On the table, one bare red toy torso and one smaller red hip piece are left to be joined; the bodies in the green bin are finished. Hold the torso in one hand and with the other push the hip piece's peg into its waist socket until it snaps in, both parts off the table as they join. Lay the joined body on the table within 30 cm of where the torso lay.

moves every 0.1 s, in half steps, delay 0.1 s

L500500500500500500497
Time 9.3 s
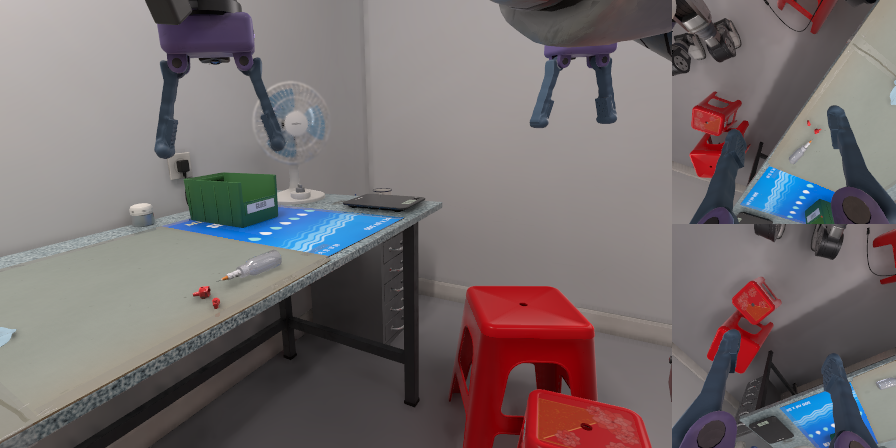C514 R593509408500600500402500481100e672464403 L473509359500600501402500481100e469471280

L498506504e500498504
L492514512500498500488e500492506
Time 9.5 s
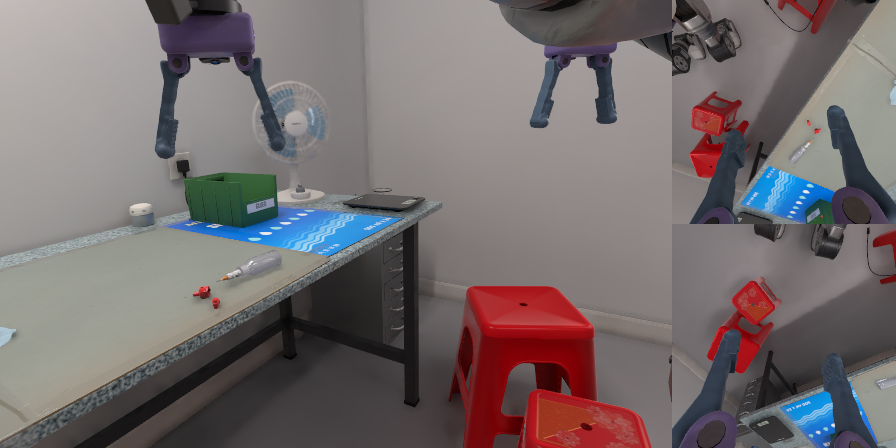C514 R593509408500600500402500481100e672464403 L472509359500600500402500481097e469471281

L484526524500496500500e496496520
L479538538500496500500e494494532
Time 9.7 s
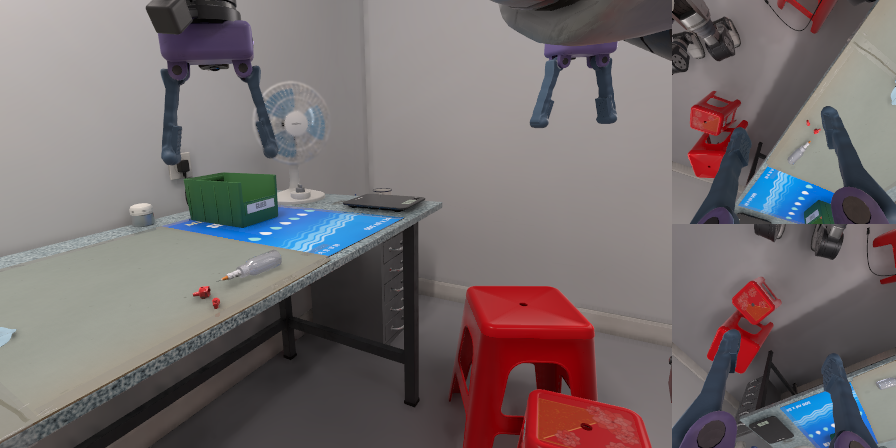C514 R593509407500600500402500481100e672464403 L471512362500600500402500480088e469471283

L475548544500494500488e499476536
L473552546500494500500e505452544
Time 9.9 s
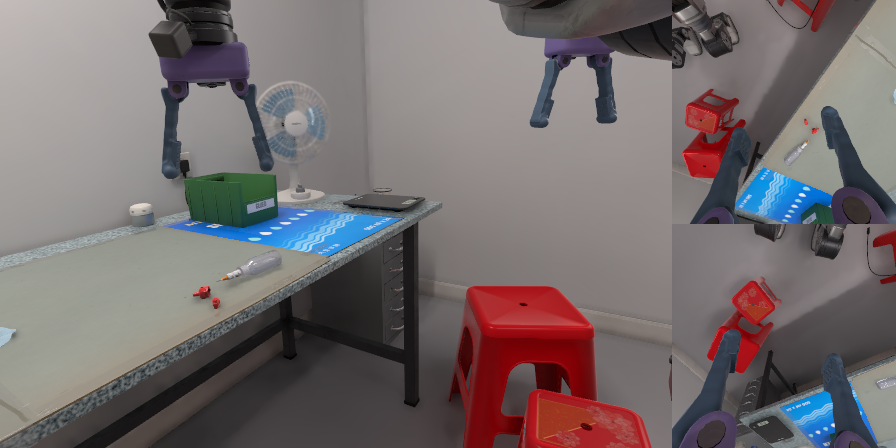C514 R592509407500600500402500481100e672464403 L468517366500600500402500478076e468468287

L471550548500494500488e509444552
L469556554500492500500e507458566
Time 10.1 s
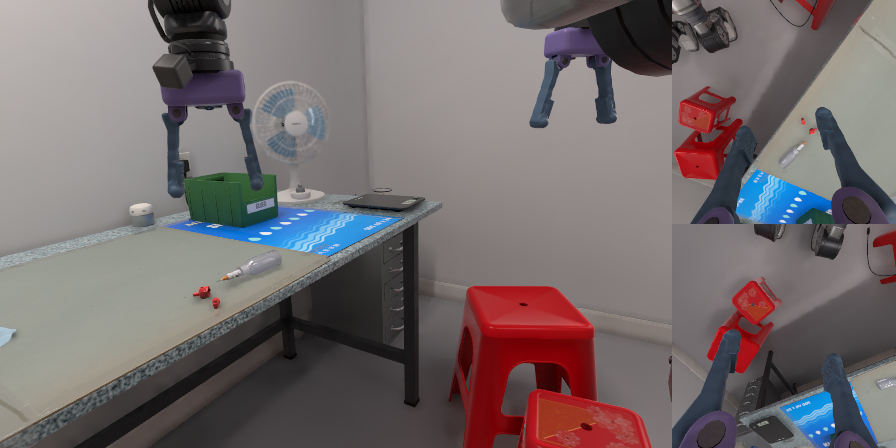C514 R592509407500600500402500481100e672464403 L466522370500600499403500476071e469465289

L463566565502492500488e507472580
L461572569502490500500e507488590
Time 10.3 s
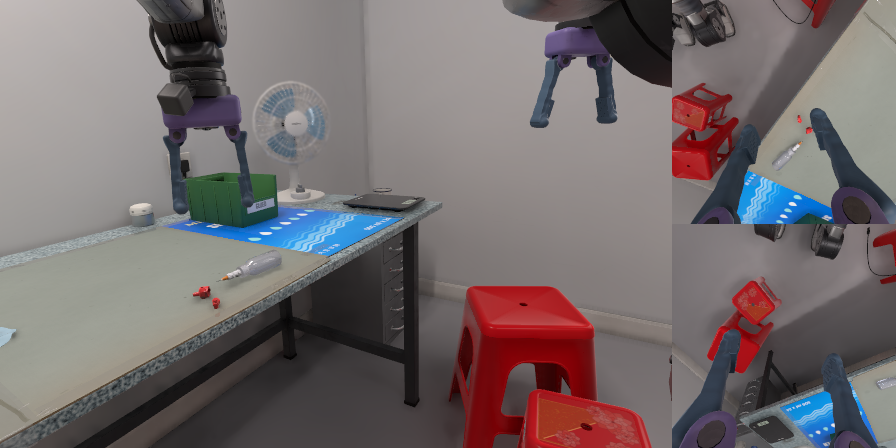C514 R592509407500600500402500481100e672464403 L461530378501600498404500473052e470458302

L461570569502490500488e509500594
L461570565502492502500
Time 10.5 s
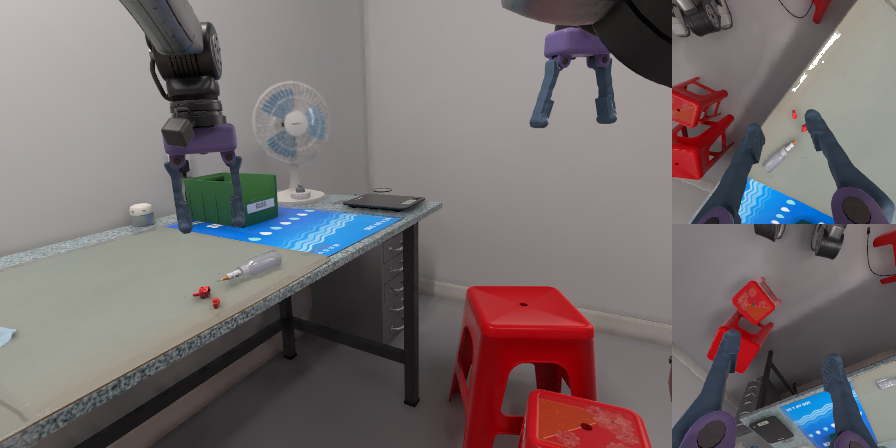C514 R592509407500600500402500481100e672464403 L458536384501600498405500470047e471458307

L465568559502492502489
L475564542
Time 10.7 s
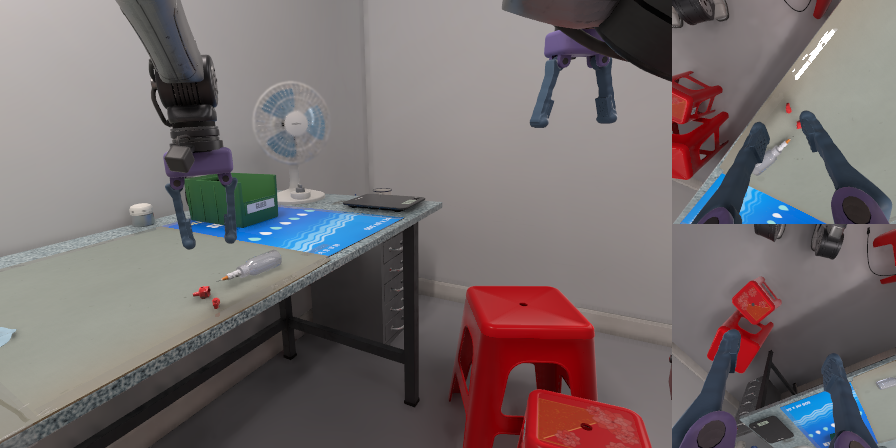C514 R593509408500600500402500481100e672464403 L453546392501600497406500466029e473461322

L486562522502498500496
L494550508
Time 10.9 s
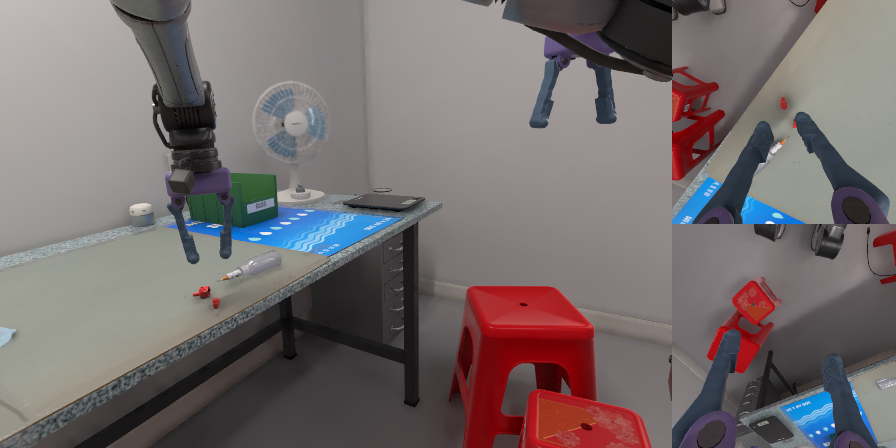C514 R592509408500600500402500481100e672464403 L452553395501600497406500465025e474464327

L498536502
L500520500
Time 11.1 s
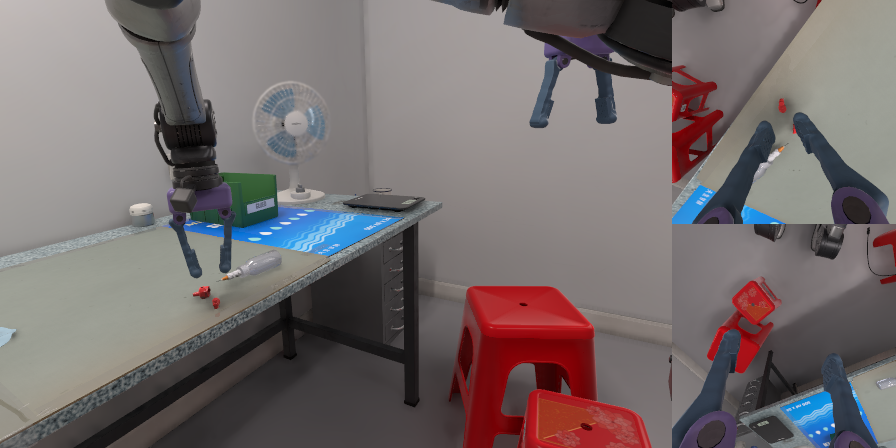C514 R592509408500600500402500481100e672464403 L452557395501600498406500465025e474466328

hold
L500500500
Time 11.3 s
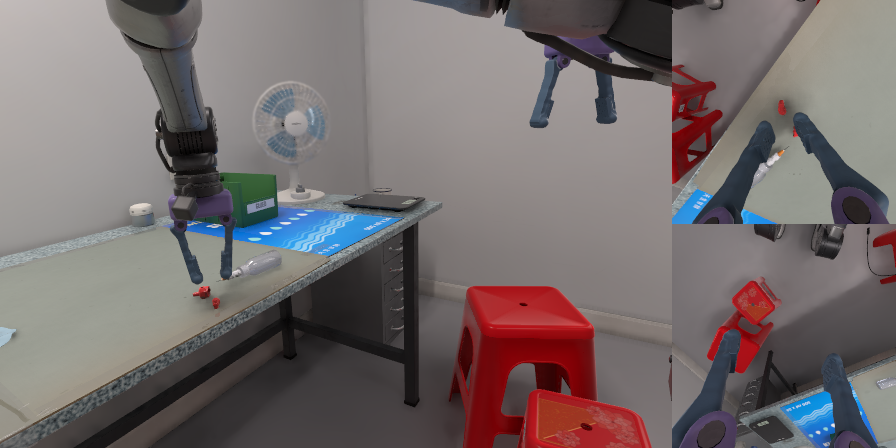C514 R592509408500600500402500481100e672464403 L452558395501600498406500465025e474467329

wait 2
L500506500
L500512500500498500500
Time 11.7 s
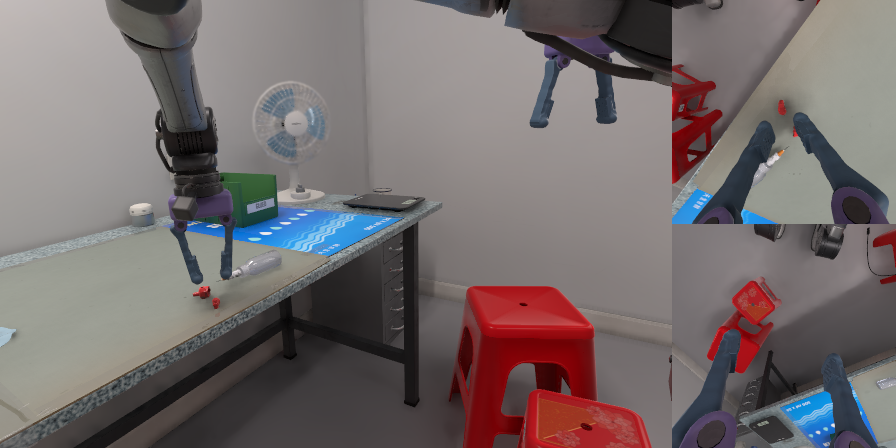C514 R592509408500600500402500481100e672464403 L452558395501600498406500465025e474467329

L500518500
L500520500
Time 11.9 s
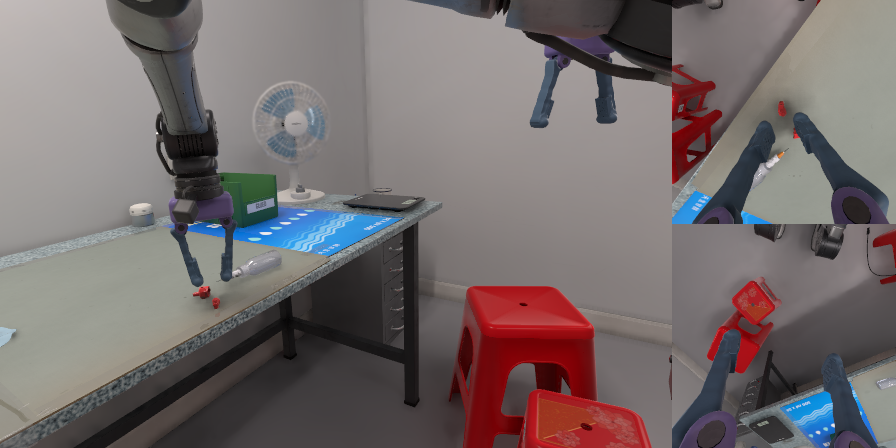C514 R592509407500600500402500481100e672464403 L452560395501600498406500465025e474467329

L500522500500500502500
L500520500
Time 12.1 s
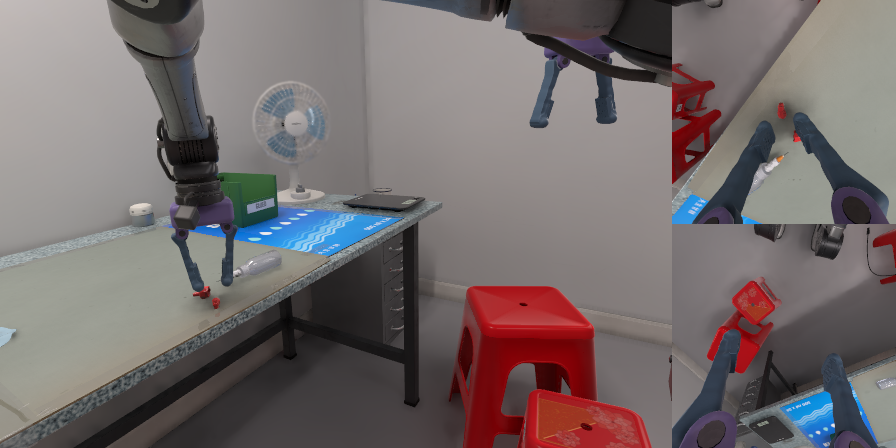C514 R592509407500600500402500481100e672464403 L452562395501600498406500465025e474468330

L500516500
L500512500
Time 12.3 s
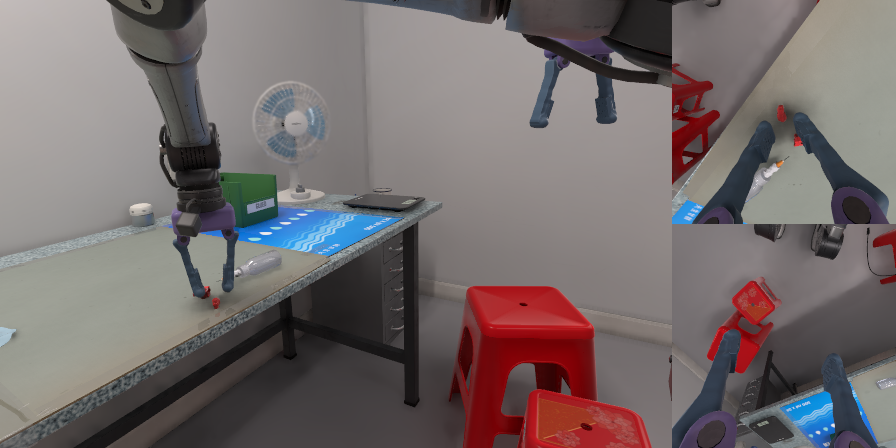C514 R592509408500600500402500481100e672464403 L452565395500600498407499464025e474469331

hold
hold
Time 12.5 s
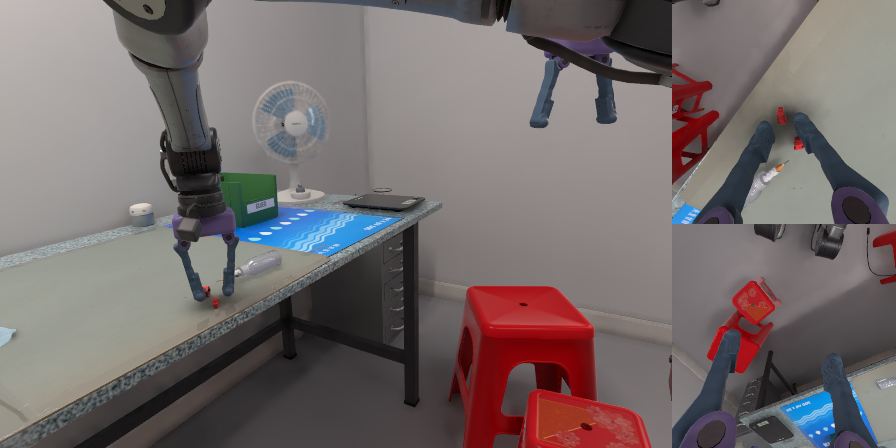C514 R592509407500600500402500481100e672464403 L452566395500600498407500465025e474470331

L500500500500500500497
hold
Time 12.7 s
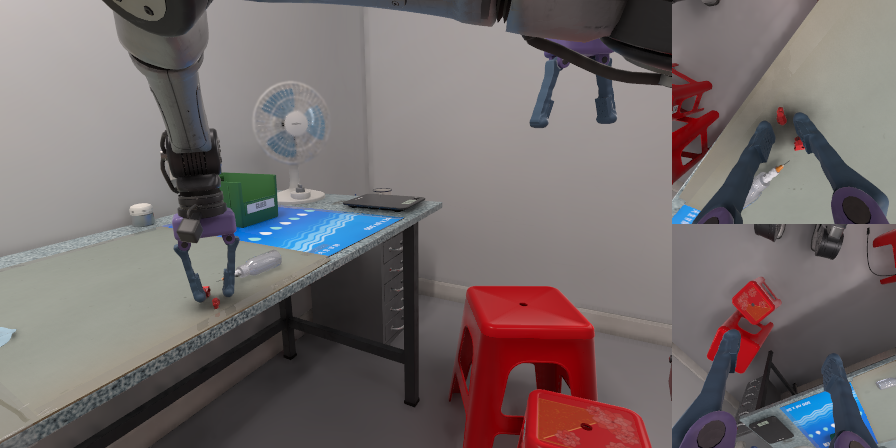C514 R592509407500600500402500481100e672464403 L452566395500600498406500465025e474470331

L500500500500500500495
hold
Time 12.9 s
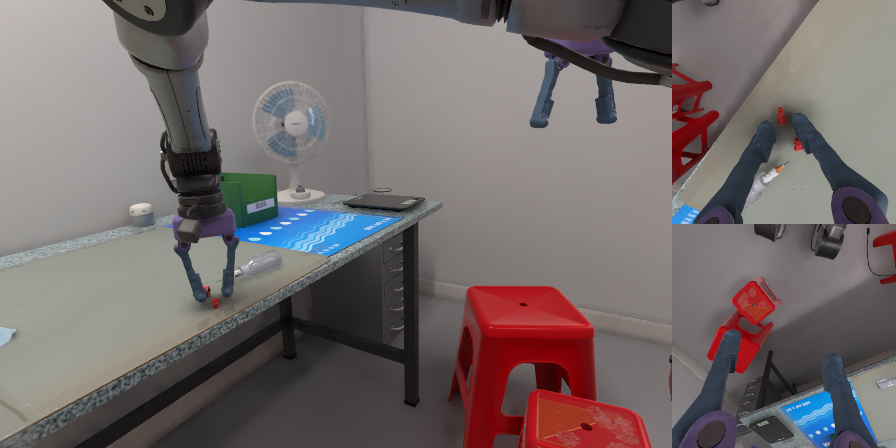C514 R592509407500600500402500481100e672464403 L452566395500600498407500465022e474470331

hold
hold
L500506500
